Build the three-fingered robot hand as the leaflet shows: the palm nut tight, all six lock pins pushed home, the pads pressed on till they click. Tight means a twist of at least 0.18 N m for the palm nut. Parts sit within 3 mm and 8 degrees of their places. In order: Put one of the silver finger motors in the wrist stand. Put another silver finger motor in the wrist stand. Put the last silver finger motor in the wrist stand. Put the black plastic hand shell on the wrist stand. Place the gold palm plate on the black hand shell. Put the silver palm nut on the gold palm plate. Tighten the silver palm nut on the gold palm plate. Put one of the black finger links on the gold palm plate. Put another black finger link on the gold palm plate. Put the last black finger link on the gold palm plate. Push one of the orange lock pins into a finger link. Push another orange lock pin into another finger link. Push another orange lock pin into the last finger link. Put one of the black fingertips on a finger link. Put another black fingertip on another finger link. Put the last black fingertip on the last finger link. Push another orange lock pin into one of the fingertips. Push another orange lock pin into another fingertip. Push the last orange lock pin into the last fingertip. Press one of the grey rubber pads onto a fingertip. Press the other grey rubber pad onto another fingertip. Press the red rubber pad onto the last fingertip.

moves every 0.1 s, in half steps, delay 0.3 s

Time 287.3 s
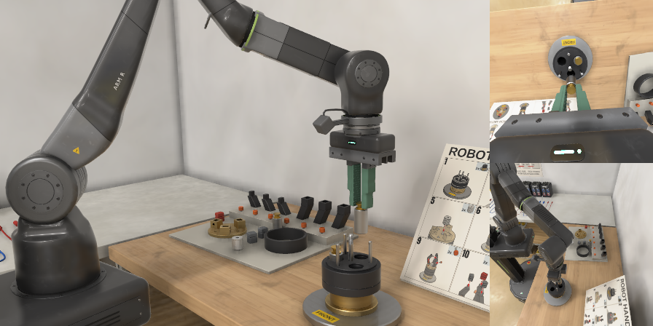C511 R549569485500600501439499579017e470461492

R496524500
R496520500
R497526499
R498534501
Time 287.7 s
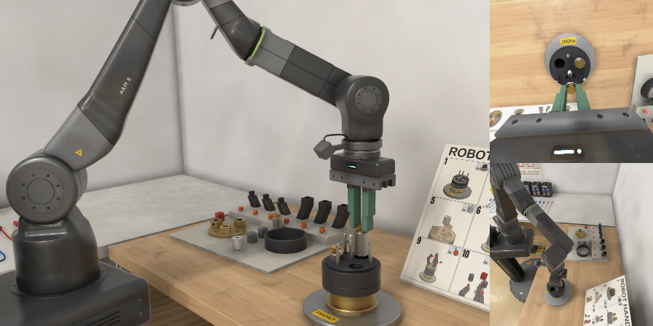C511 R549579486499600501439499579017e476465493

R498530501
R497518499
R496508500
hold
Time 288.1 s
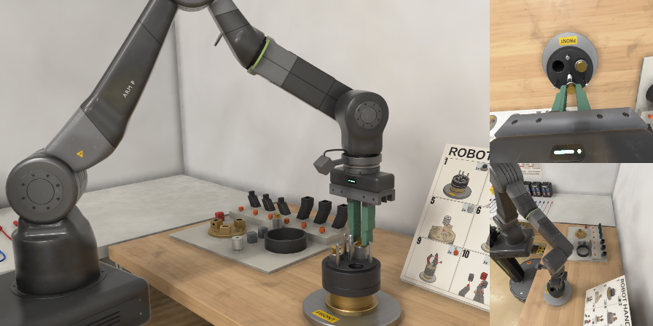C511 R549586485499600500439499579017e479467493

hold
R498500501500500500510
hold
hold
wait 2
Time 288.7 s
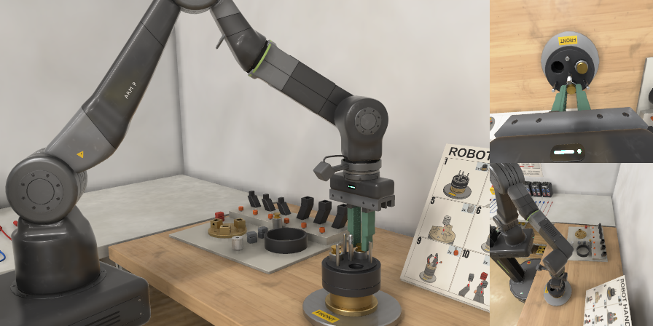C511 R549587485500600500439499579017e479468493

hold
R497490499
R497478499
R497462499
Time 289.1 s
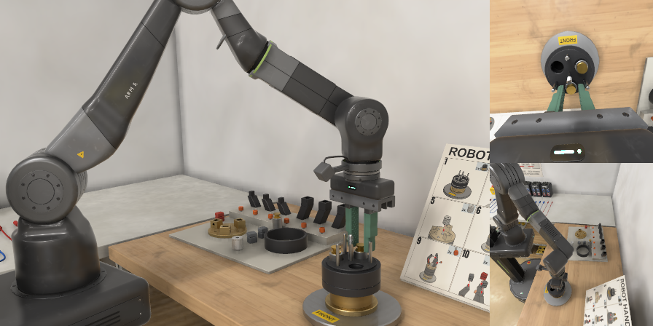C511 R549587486500600501439499579027e480468493

R496446500
R495444507
R491456518500498500500
R486474539500492500500
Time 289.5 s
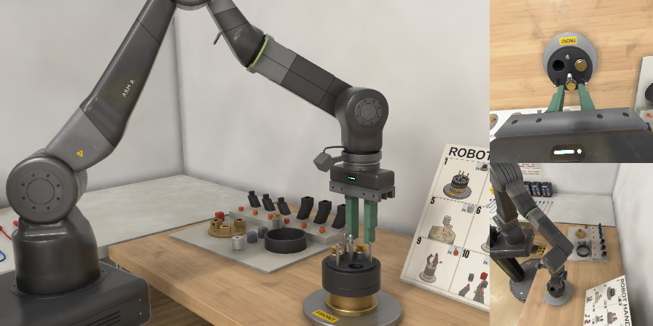C511 R549580486500600501439499579027e476465493

R479488565500486500500
R471500589500480500500
R465510603500476500500
R463516611500472500500
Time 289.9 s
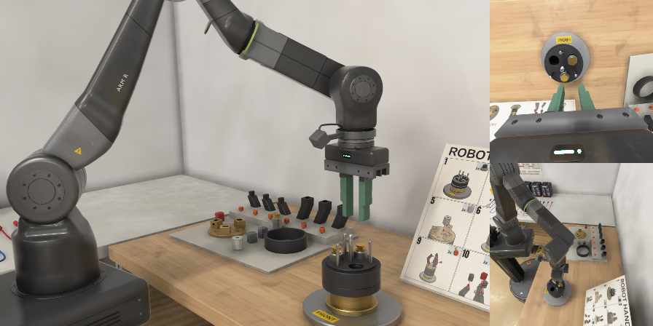C511 R546574494500600500434500575027e471461496

R462518614500468500500
R462520614500468500500
R461520612502468499500
R463518611502466499500
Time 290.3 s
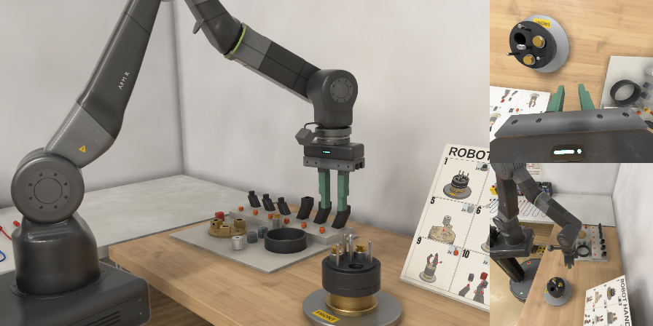C511 R540576514500600500422500563027e468461504

R463518611501466502500
R463518613501466502500
R463520613502466499500
R461518612502468499500
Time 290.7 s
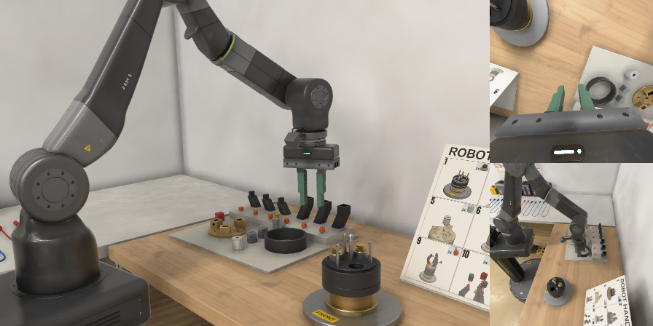C511 R532581539500600500409500541027e465462516

R463520611502468499500
R463520609502470499500
R465522603500474500500
R471524589500480500500
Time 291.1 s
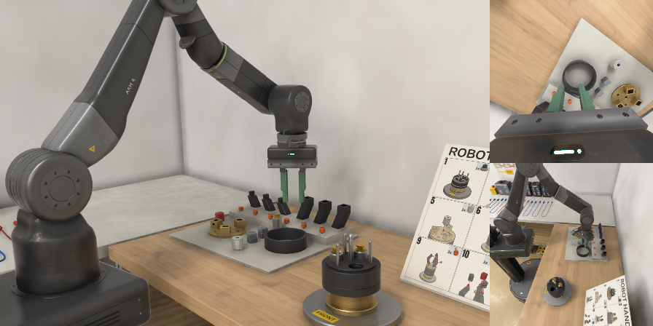C511 R523586567500600500401500514027e462468532

R478528567503486501500
R485526541503492501500
R492522520
R496514506
